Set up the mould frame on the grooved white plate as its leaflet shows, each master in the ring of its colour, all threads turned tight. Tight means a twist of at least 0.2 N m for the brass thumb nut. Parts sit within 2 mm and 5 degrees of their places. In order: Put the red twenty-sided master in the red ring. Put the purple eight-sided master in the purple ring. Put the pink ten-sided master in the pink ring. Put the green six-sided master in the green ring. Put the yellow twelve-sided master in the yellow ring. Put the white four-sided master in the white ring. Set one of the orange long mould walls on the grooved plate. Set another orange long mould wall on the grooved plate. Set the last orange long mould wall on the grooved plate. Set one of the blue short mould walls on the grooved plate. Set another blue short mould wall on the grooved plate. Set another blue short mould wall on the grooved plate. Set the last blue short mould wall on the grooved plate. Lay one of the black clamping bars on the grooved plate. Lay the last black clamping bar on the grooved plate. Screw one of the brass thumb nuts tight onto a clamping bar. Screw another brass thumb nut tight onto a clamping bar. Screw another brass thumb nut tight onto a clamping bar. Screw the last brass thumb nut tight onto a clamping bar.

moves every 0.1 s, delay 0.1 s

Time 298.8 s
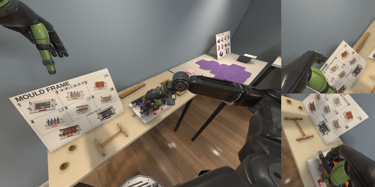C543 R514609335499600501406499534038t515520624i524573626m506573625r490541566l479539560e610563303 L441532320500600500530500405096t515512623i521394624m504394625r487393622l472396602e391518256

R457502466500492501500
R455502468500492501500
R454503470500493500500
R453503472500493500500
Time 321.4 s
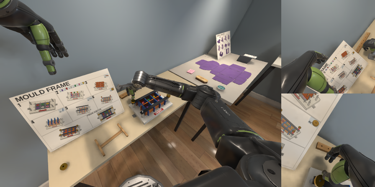C543 R487616367500600500455500589030t515529623i524574625m506573625r490541566l478539559e571577322 L441533319500600500530500405096t515512623i521394624m504394625r487393622l472396602e391518255

R507500488t500489502
R503500485t501487502
R497500484t503486502
R492500485t505488501
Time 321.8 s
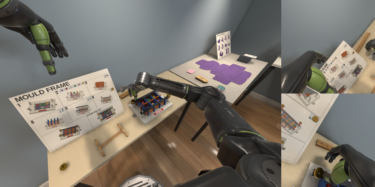C543 R490616364500600500456500590033t511525624i524574625m506573625r490541566l478539559e575578321 L441533319500600500530500405096t515512623i521394624m504394625r487393622l472396602e391517255

R495499485t507494501
R502499486500497500500t504500500
R504500491500479500500t500505500e516493497
R502500496499460500500t499506499e519491496
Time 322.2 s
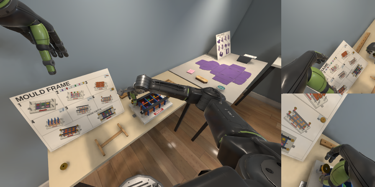C543 R489616358500600500454500589045t517514625i524574625m506573625r490541566l478539559e576579321 L441533319500600500530500405096t515512623i521394624m504394625r487393622l472396602e391518256

R502499500499455500500e514489498
R501498500500456501500t499503500
R500498500500457501500
R499498500500458501500
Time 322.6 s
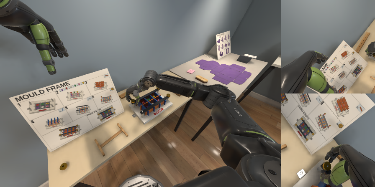C543 R490616357501600500410501545039t516520624i524574625m506573625r490541566l478539559e581574320 L441532319500600500530500405096t515512623i521394624m504394625r487393622l472396602e391517256

R499498500500457501500
R500499499500453501500
R500499499499451501500
R500499499500450500500
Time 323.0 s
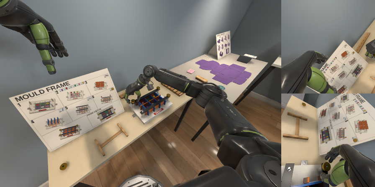C543 R490616358500600500402500479038t515520625i524574625m506573625r490541566l478539559e573575323 L441532319500600500530500405096t515512623i521394624m504394625r487393622l472396602e391517256

R500499499500455500500
R500499498500474500500
hold
hold
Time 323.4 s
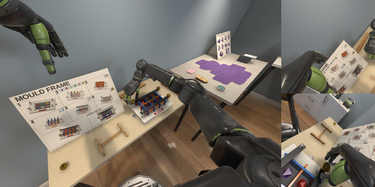C543 R490616357499600499431499428038t515521625i524574625m506574625r490541566l478539559e556573326 L441532319500600500530500405096t515512623i521394624m504394625r487393622l472396602e392517255

hold
hold
R500499500
hold
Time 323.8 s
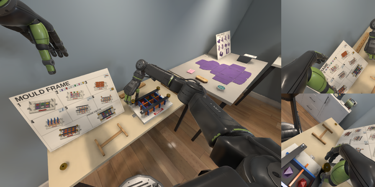C543 R490616357500600500431500427038t515521625i524574625m506574625r490541566l478539559e556573326 L441532319500600500530500405096t515512623i521394624m504394625r487393622l472396602e391517255

Rt500505500i499496500m500495500
R501499500501500500500
Rt500505500i500496500m500495500
R501499500501500500500t500505500i500496500m500495500
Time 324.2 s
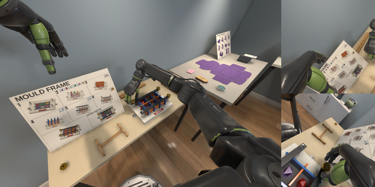C543 R490616358500600500431500427031t515524625i523571625m506570625r490541566l478539559e556573326 L441532319500600500530500405096t515512623i521394624m504394625r487393622l472396602e391517255

Rt500505500i500496500m500495500
Rt500505500i500496500m500495500
Rt500505500i500496500m501500500
Rt500500499i500496500
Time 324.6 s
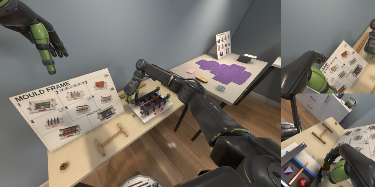C543 R490616358500600501431501427022t515529625i524566625m506565626r490541566l478539559e556573326 L441532319500600500530500405096t515512623i521394624m504394625r487393622l472396602e391517255

Rt500503499i500499500m500498499
Rt501515495i499495498m499492497r500500499l501500499
Rt502524493i499491497m499488496r500500497l501500497
Rt502524492i499490497
R500499499500502500500r500500497l501500497
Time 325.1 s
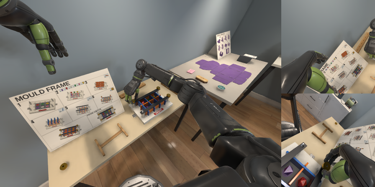C543 R490616358500600501431501427018t515531624i524564625m506564625r490541564l479539558e556573326 L441532319500600500530500405096t515512623i521394624m504394625r487393622l472396602e391517255

R500499498500509500500i498490497m500488495r500500497l500500498e510500499
R500499498500516501500t502523492l500500498
R500499498500518501500t503525491i498489497m500488495r500500497l500500498
R500499499500518500500t504528489i498488496m500487494l500501498
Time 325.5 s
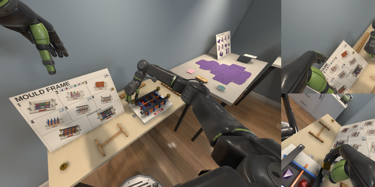C543 R490616358500600501422500437017t514531624i524563625m506563625r490540561l479540555e561573325 L441532319500600500530500405096t515512623i521394624m504394625r487393622l472396602e391517255

R500499499500518500500t505530488i497487496m500486494r500501497l500501498
R500499499500518501500t505530487i497487495l500501498
R500499499500518501500m499485493r500501498l500501498
R500499499500518500500r500501498e516497497
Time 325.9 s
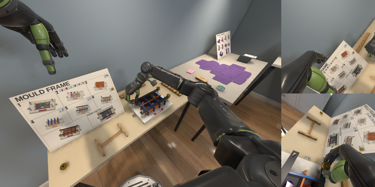C543 R490616358500600501408500461017t514531624i524563625m506564625r490541558l478541552e568575324 L441532319500600500530500405096t515512623i521394624m504394625r487393622l472396602e391517255

R499499499501518500500
R499499499501516500500
R499498499500509501500
hold
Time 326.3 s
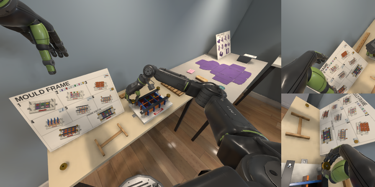C543 R490616358500600501401500486016t515532624i524563625m505563625r490542556l478541551e575574322 L441532319500600500530500405096t515512623i521394624m504394625r487393622l472396602e391517256

hold
R499499499500507500500
R499499499500513500500
R499498499501515500500i497486495m500487494r499501500
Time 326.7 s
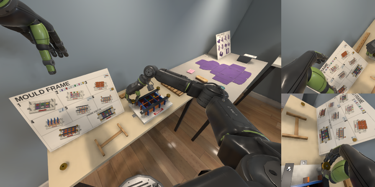C543 R490616358499600501400499493016t515532624i524563625m505563625r490542556l478541551e576574322 L441532319500600500530500405096t515512623i521394624m504394625r487393622l472396602e391517256

R499498499501515500500
R499499500500515500500
R499499500500514500500
R499498500500509500500
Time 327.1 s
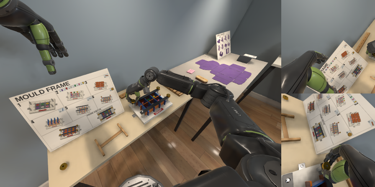C543 R490616358500600501401500515016t515532624i524563625m505563625r490543556l478541551e580574321 L441532319500600500530500405096t515512623i521394624m504394625r487393622l472396602e391517256

hold
hold
R499498500501506500500
R499498500501513500500
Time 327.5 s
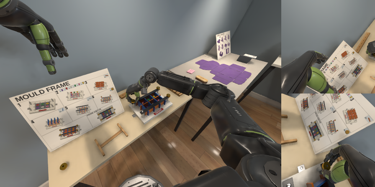C543 R490616358500600500403500523016t515532624i524563625m505563625r489543556l478541551e581574320 L441532320500600500530500405096t515512623i521394624m504394625r487393622l472396602e391518256

R499498500501515500500
R499498500501515500500
R499498500501516500500
R499498500500515500500
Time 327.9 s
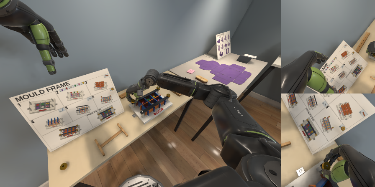C543 R490616358500600501410499543016t515532624i524563625m505562625r489543556l478541551e582574320 L441532320500600500530500405096t515512623i521394624m504394625r487393622l472396602e391518256

R499498501500509500500
hold
hold
R499498501501506500500
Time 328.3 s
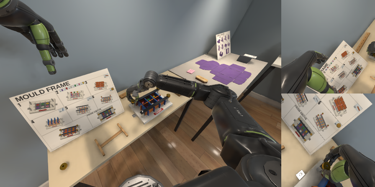C543 R490616358500600501417499555016t515532624i524563625m505562625r489543556l478541551e582574320 L441532320500600500530500405096t515512623i521394624m504394625r487393622l472396602e391517256

R499498501501513500500e499498501
R499498501501515500500
R499498501501515500500
R500498501500516500500
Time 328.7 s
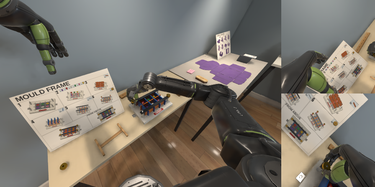C543 R490616358500600501426499567016t515531624i524563625m505562625r489543556l478541551e581574320 L441532320500600500530500405096t515512623i521394624m504394625r487393622l472396602e391518256

R500498501500515500500
R500498501501509500500
hold
hold
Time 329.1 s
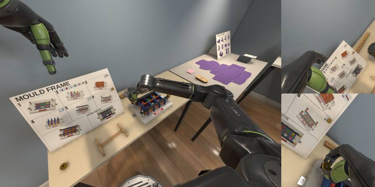C543 R490616358499600501440499580016t515531624i524563625m505562625r489543556l478541551e580575321 L441532320500600500530500405096t515512623i521394624m504394625r487393622l472396602e391518256

R500498501500507499500
R500498501500513500500t503530488i497485495m501488495
R500498501501515500500
R500498501501516499500
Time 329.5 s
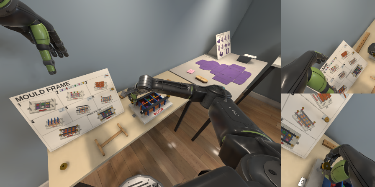C543 R490616358499600501448499585016t515531624i524563625m505563625r489543556l478541551e578575321 L441532320500600500530500405096t515512623i521394624m504394625r487393622l472396602e391518256

R500498501501516499500
R500498501500515500500e488498504
R501498501500509500500
hold
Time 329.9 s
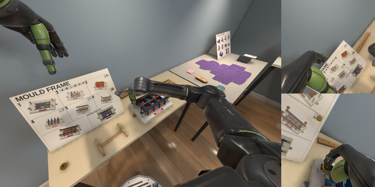C543 R490616358499600501469499595017t512531624i524562625m506563625r489543556l478541551e574576322 L441532320500600500530500405096t515512623i521394624m504394625r487393622l472396602e391517256

R501498501501501499500t508531487m500486494
hold
hold
R501498501500507500500
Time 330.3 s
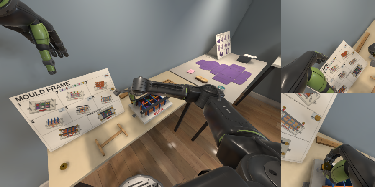C543 R490616358499600501471499596017t513531624i524562625m506563625r489543556l478541551e573575323 L441532320500600500530500405096t515512623i521394624m504394625r487393622l472396602e391517256

R501498501500513500500
R501498501500516500500
R501498501501516499500
R501498501501516499500
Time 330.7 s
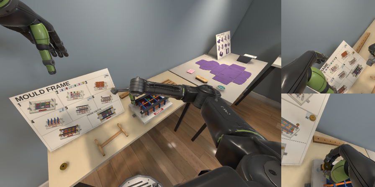C543 R490616358499600501486499599017t513531624i524562625m506563625r489543556l478541551e570576323 L441532320500600500530500405096t515512623i521394624m504394625r487393622l472396602e391517256

R501498501500515500500t509531487
R501498501500510500500
hold
hold
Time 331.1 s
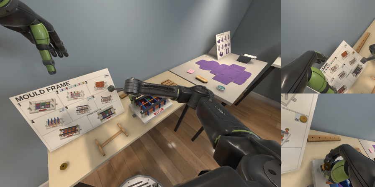C543 R490616358499600501505499600017t512531624i524562625m506563625r489543556l478541551e565578324 L441532320500600500530500405096t515512623i521394624m504394625r487393622l472396602e391517256

R502498501500507499500
R502498501500513499500
R501498501500516500500
R501498500501516500500
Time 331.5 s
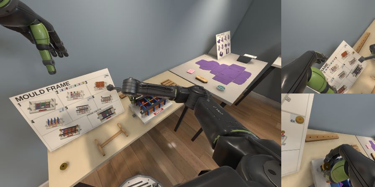C543 R490616358499600501515499599017t513531624i524562625m506563625r489543556l478541551e562578324 L441532320500600500530500405096t515512623i521394624m504394625r487393622l472396602e391517256

R502498500501516500500t511531487i497486494e485500501
R502498500500515499500
R502498500500510499500
hold
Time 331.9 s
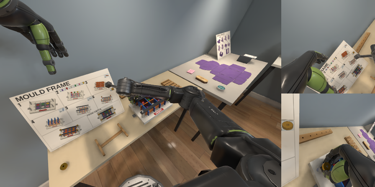C543 R490617358500600501537499593017t512531624i523563625m507563625r489543556l478541551e556579324 L441533319500600500530500405096t515512623i521394624m504394625r487393622l472396602e391517256

hold
R500497501499500500500t510524491i499489496m499491496e498494502
R500497501498500499500t504508498i500496499m500497499e498490503
Rt500499500i500501500m500501500e498493502
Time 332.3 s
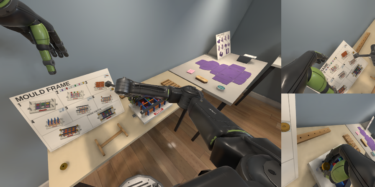C543 R490616358500600500540500592017t512531624i523563625m507562625r489543556l478541551e555578325 L441532319500600500530500405096t515512623i521394624m504394625r487393622l472396602e391518256

R500497500500497500500t500497500i499503500m500504500
R500497500499478500500t500496500i499506500m500505500e520492501
R500498500499458500500t503490500i500512501m500511500r500500503l500500503
R502500499499449501500t504490500i501508501m500508500r500499504l500499503
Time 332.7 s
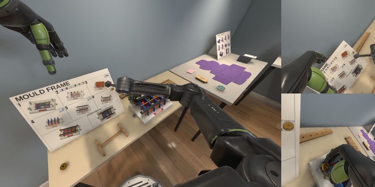C543 R490616358501600499527501596024t511527624i522566625m507566625r489543556l478541551e559575325 L441532319500600500530500405096t515512623i521394624m504394625r487393622l472396602e391517256

R502500498499447501500t503495500i501503500r501497505l501498506
R502499499499448501500t501500500r500498505
R501499499499449501500r500499505l500500503
R500499499500453502500r500501503l500500502
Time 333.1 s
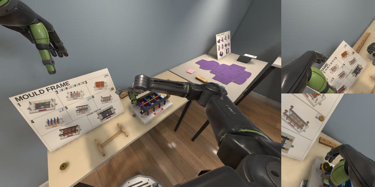C543 R490616358502600499452502588040t515519624i523573625m507574625r490540562l479539557e576573322 L441532319500600500530500405096t515512623i521394624m504394625r487393622l472396602e391517256

R500499499500456502500r500500502
R501499499499457501500
R501499500499458501500r500500501l501500501
R500499499499458502500
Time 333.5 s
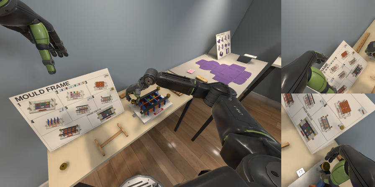C543 R490616358502600499407502537039t515520625i523573625m507574625r490540565l478539559e581572321 L441532319500600500530500405096t515512623i521394624m504394625r487393622l472396602e391517256

R500500499499455501500
R500500499500451501500
R499498499500449501500
R500498499500449501500
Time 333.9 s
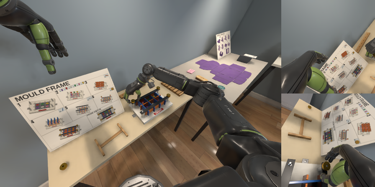C543 R490616358501600499405501470039t515520625i523573625m507574625r490540566l479539559e570574324 L441532319500600500530500405096t515512623i521394624m504394625r487393622l472396602e391517256

R500498498499465501500
R500498498500487500500
R501499499501498499500
hold
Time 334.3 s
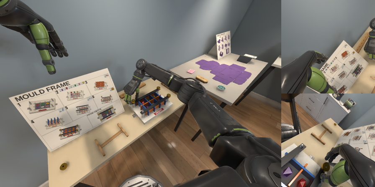C543 R490616358500600499431499428039t515520625i523573625m507574625r490540566l479539559e556572326 L441532319500600500530500405096t515512623i521394624m504394625r487393622l472396602e392517255

hold
hold
R501500499501500500500t500504500i500498500m500496500
R501500499502500501500t500506500i500496500m500495500e504498500
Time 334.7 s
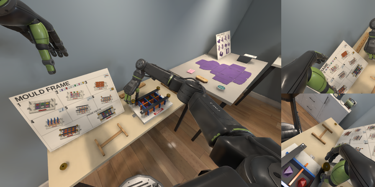C543 R490616358500600499431500428039t515520625i523573625m507574625r490540566l479539559e555572326 L441532319500600500530500405096t515512623i521394624m504394625r487393622l472396602e391517255

R501500499502500501500m500495500
Rt500505500i500496500m500495500
R501499499t500505500i500496500m500495500
Rt500505500m500495500
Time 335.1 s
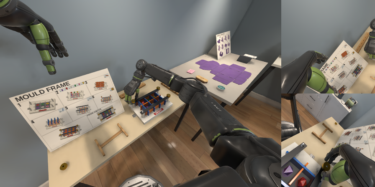C543 R490616358500600501431501427028t515526625i523569625m507568625r490540566l479539559e557572326 L441532319500600500530500405096t515512623i521394624m504394625r487393622l472396602e391517255

Rt500505500i500496500m500495500
Rt500499500m500500499
Ri500496500m500501499
Rt501507498i500499499m500496498
Rt502519495i499494498m499490497r500500498l500500498
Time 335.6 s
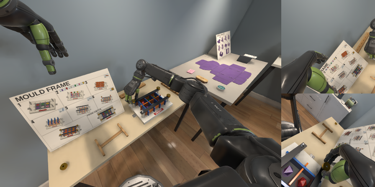C543 R490616358500600501431501428022t515528625i524564625m507566625r490540566l479539559e557572326 L441532319500600500530500405096t515512623i521394624m504394625r487393622l472396602e391517256

R501499499500501500500t502520494i499493498m499489497r500500497
R500499499500508500500t502521493i499491497m499488496l501500497
R500499499500515500500t502522492i499490497r500500497
R500499499500518500500t502523492i498490497m500487495r500500497l501500498
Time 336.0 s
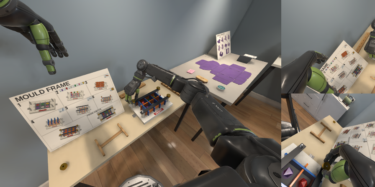C543 R490616358500600501425501433018t515531624i524563625m506564625r490540563l479540557e558572326 L441532319500600500530500405096t515512623i521394624m504394625r487393622l472396602e391517255

R500499499500518501500t503525491i497489497l500500498
R500499499500518501500t505527489i497488496m500486494r500500497l500500498
R500499499500517500500t507530488i497487496m499484493l500500498
R499499500500511500500t509530488r500501497l500501498
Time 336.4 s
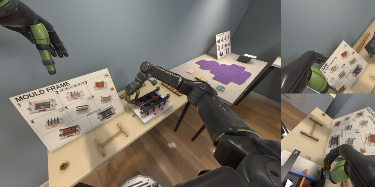C543 R490616358500600501410500456017t510532624i524562625m507564625r490540560l479540554e566574324 L441532319500600500530500405096t515512623i521394624m504394625r487393622l472396602e391517256

Rt511530488l500501498
Rr500501498l500501498
hold
R500499500501502500500t512530487i497487495r499501499l500501499e502496501
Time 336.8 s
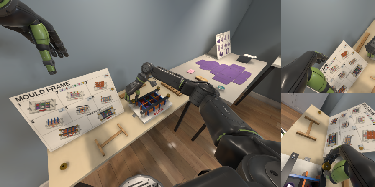C543 R490616358500600500408500461016t510531624i524562625m506564625r490541557l479541552e569575324 L441532320500600500530500405096t515512623i521394624m504394625r487393622l472396602e391518256

R500499500501508500500
R500499500501515500500t513530487r500501499
R499499500500518500500
R499499500500517501500
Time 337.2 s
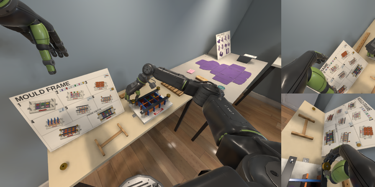C543 R490616358500600501403500476016t511532624i524563625m506563625r490542556l478542551e572574323 L441532320500600500530500405096t515512623i521394624m504394625r487393622l472396602e391517256

R500499498500511501500
hold
R500498498t514530487i497485494r499501500
hold
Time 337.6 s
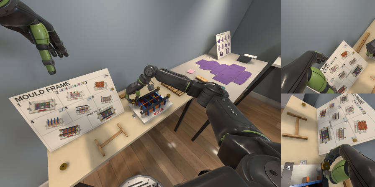C543 R490616358499600501401499488016t511532624i524563625m506562625r490542556l478542551e576574322 L441532319500600500530500405096t515512623i521394624m504394625r487393622l472396602e391517255

R500498498500501499500
R500499498500507499500
R500499498500513500500
R500498498500515500500t515530487
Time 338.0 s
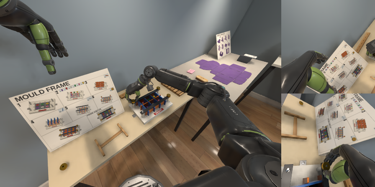C543 R490616358500600501400500495016t511532624i524563625m506562625r490543556l478542551e577574322 L441532319500600500530500405096t515512623i521394624m504394625r487393622l472396602e391517255

R500498498500516500500
R500499498500516500500
R500499498500515500500t516531487m499485493e506495499
R500498497500509500500
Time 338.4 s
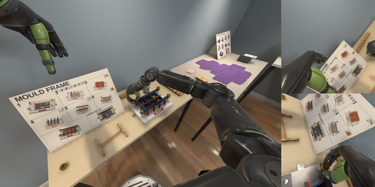C543 R490616358499600501402499518014t511532624i524564625m506560624r490543556l478542551e580573320 L441532319500600500530500405096t515512623i521394624m504394625r487393622l472396602e391517255

Rt517530487i497483494m500490495
R499499496500501500500
hold
hold
R499498496500508500500t518529487i496481493
